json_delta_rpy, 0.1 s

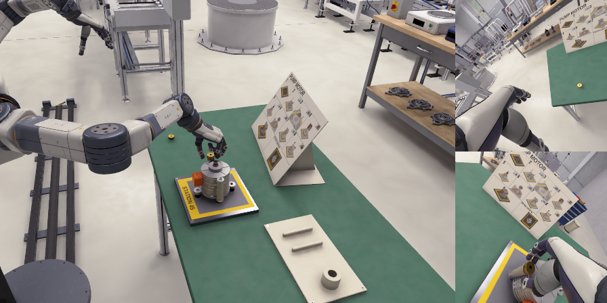R 578 -456 997, -1 0 -100, 88 -47 -1, 33, tips 15 23 124, 24 71 125, 6 71 125, -10 41 63, -21 39 57. L 495 85 1226, 0 0 -100, -100 0 0, 96, tips 15 12 123, 21 -106 124, 4 -106 125, -13 -107 122, -28 -104 102. Camera -127 -1220 1714, 60 58 -56, 71 -70 4

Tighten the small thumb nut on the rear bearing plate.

{"right": {"position": {"x": -0.2, "y": 0.1, "z": 0.3}, "rotation": {"roll": 0.0, "pitch": -0.1, "yaw": 8.5}}}
